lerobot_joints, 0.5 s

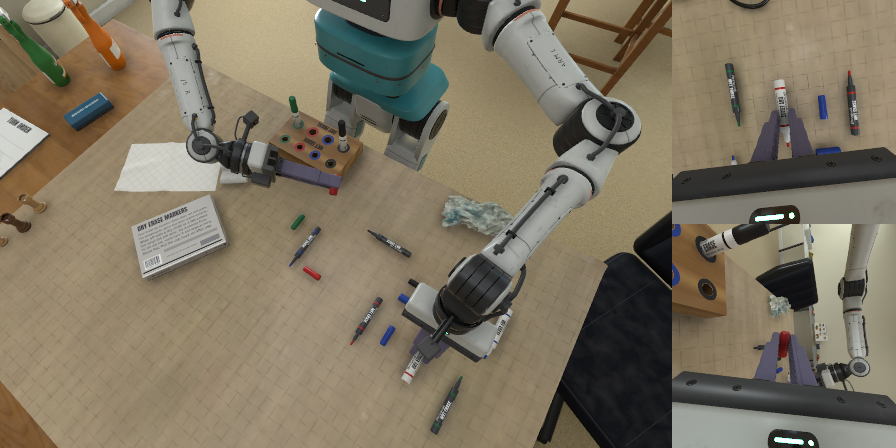R joints 98 3 -134 66 29 61 169, 420 166 991, -44 86 -28, 18 39 90, 16. L joints 77 63 -78 72 81 -73 12, 575 485 899, 27 1 -96, 5 -100 0, 16. Torso joints 367. Camera 698 436 1598, -31 -31 -90, -61 79 -7
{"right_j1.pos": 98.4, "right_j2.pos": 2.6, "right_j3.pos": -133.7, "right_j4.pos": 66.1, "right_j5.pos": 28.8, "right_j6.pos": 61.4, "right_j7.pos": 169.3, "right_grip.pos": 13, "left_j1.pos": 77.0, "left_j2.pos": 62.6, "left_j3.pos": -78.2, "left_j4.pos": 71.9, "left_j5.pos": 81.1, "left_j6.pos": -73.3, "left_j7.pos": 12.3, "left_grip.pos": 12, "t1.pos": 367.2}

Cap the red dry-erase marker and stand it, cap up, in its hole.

{"right_j1.pos": 91.9, "right_j2.pos": 1.9, "right_j3.pos": -130.5, "right_j4.pos": 68.6, "right_j5.pos": 29.6, "right_j6.pos": 60.1, "right_j7.pos": 161.9, "right_grip.pos": 0, "left_j1.pos": 79.9, "left_j2.pos": 65.4, "left_j3.pos": -78.0, "left_j4.pos": 90.3, "left_j5.pos": 85.6, "left_j6.pos": -80.0, "left_j7.pos": 38.4, "left_grip.pos": 0, "t1.pos": 368.6}
